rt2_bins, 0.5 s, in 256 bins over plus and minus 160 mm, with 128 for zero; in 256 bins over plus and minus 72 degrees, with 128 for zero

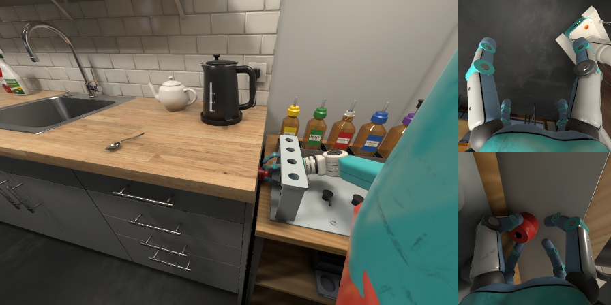R 352 -492 46, 83 46 -30, 53 -51 68, 44, tips 0 -32 123, 27 0 122, 0 26 122, -33 0 123. L 507 315 291, 0 0 -100, 0 -100 0, 126, tips 0 73 123, 73 0 123, 0 -73 123, -73 0 123. Base. Head -47 33. Camera 137 -65 416, 57 -61 -54, -73 -68 0

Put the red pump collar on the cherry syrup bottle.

0 123 125 134 129 125 128 234 128 132 127 124 128 127 128 125 127 133 128 126 128 128 128 128 128 128 0 128 128 128 128 128 128 128 128 128 128 128 128 128 128 128 128 128
